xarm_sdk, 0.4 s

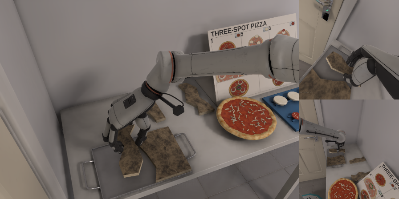R 675 -53 67, 0 0 -100, 77 64 0, 39, tips 21 39 176, 34 100 178, 10 99 177, -14 60 80, -31 59 72. Base. Camera 403 384 726, 31 -67 -68, -91 -41 -1
arm.set_servo_cartesian([674.9, -53.1, 67.3, 180.0, 0.0, 129.8])
arm.set_gripper_position(246)
arm.move_thumb(21.5, 39.2, 176.0)
arm.move_index(33.6, 100.5, 177.5)
arm.move_middle(9.5, 99.4, 177.4)
arm.move_ring(-13.8, 60.1, 79.5)
arm.move_little(-31.3, 59.2, 72.5)
base.move(0.0, 0.0, 0.0)

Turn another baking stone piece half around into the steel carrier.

arm.set_servo_cartesian([676.8, -37.8, 50.4, 179.2, -0.8, 138.7])
arm.set_gripper_position(155)
arm.move_thumb(23.4, 66.2, 167.8)
arm.move_index(32.3, 87.6, 174.6)
arm.move_middle(8.4, 86.9, 172.9)
arm.move_ring(-14.1, 59.5, 79.9)
arm.move_little(-30.8, 59.1, 72.5)
